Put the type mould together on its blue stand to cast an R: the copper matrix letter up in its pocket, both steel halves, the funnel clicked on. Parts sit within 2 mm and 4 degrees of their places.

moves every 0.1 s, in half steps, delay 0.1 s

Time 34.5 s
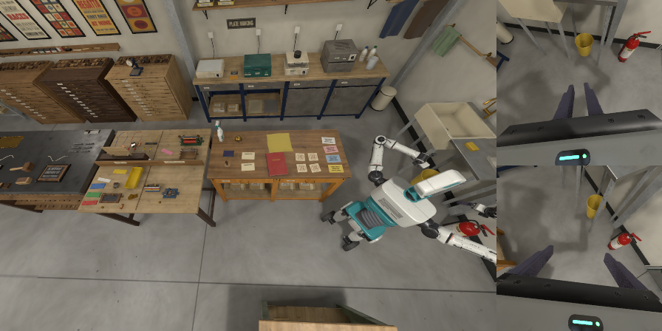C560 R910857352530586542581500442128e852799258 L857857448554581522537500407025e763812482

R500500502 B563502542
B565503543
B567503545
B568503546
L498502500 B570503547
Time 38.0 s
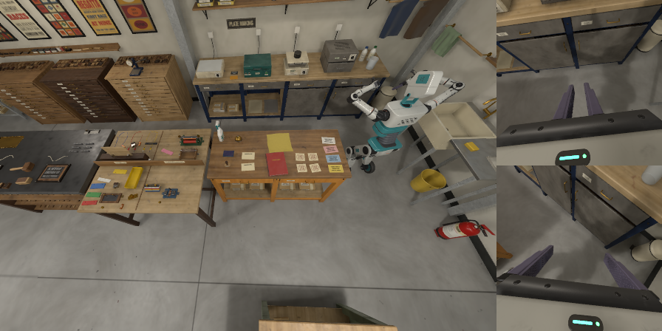C560 R917857715470586542582500557128e986799629 L808857697498581558600500504025e745812620

L500500500 B542501528
B539501526
R501500498 B536501524
B533501522
B530501520
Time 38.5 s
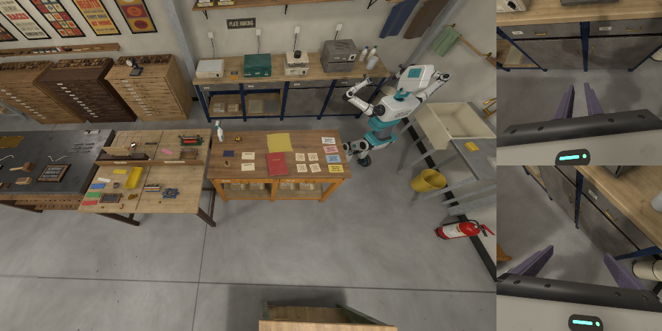C560 R897857741466586539576500565128e974799663 L791857712492581558599500515025e736812629

B526500518
R502498500 L502500500 B523500516
B520500514
B517500512
L500500500 B514500509
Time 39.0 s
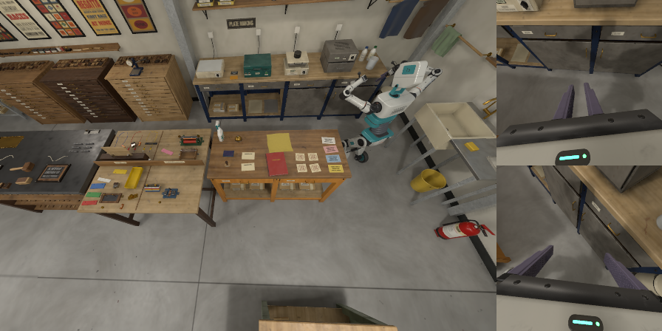C560 R883857757464586537571500570128e966799684 L779857720488581557598500521025e730812634

B511500507
B507500505
hold
B502500502
B506500506
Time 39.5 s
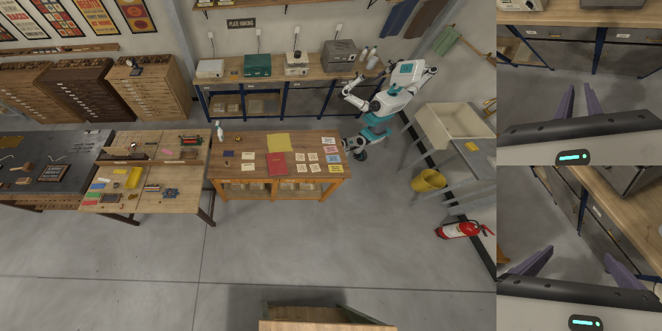C560 R878857762463586536569500572128e962799691 L775857723486581557597500524025e728812636

B513500512
B520501519
B526501526
B532501532
R498502500 L498500500 B538501537
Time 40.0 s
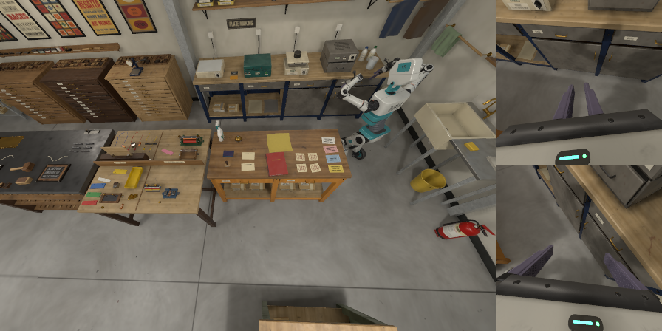C560 R866857770461585534565500576128e954799704 L766857726483581556596500529025e724812636

B544502543
B549502548
R496500501 L498502499 B553502553
B557503557
B561504561
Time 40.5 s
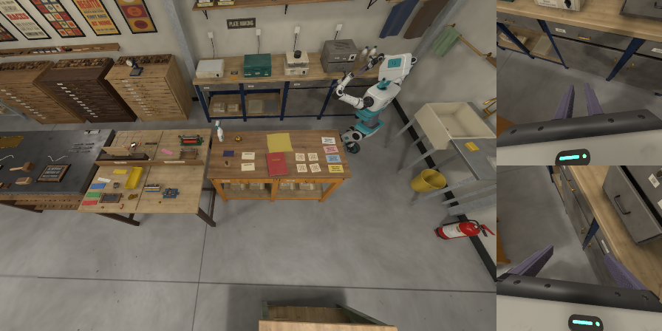C560 R833857790456586527553500585128e927799742 L741857731475581553590500543025e711812635

B564504564
B567504567
B569504569
L498500499 B571505570
B572505571
